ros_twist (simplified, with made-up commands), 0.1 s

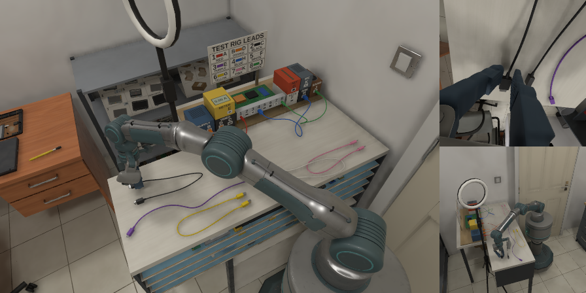R 590 470 42, -13 8 -99, -99 4 14, 18. Base. Camera -101 427 873, 63 -27 -73, -45 -89 -6

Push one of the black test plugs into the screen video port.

twist: {linear: {x: -0.001, y: 0.001, z: 0.017}, angular: {x: 0.00, y: 0.00, z: 0.00}}
gripper: {position: 0.010}
cmd_vel: {linear: {x: 0.000, y: 0.000}, angular: {z: 0.00}}
